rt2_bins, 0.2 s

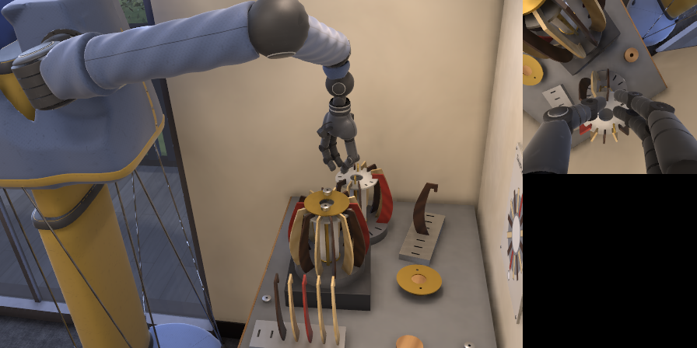R 714 80 269, -2 6 -100, -72 69 6, 11, tips 0 -18 177, 15 16 178, -15 16 178. Base. Camera 779 -1311 1071, -19 84 -51, 98 16 -10

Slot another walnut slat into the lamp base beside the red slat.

0 123 114 163 128 128 134 235 128 128 128 128 128 128 128 128 128 128 128 128
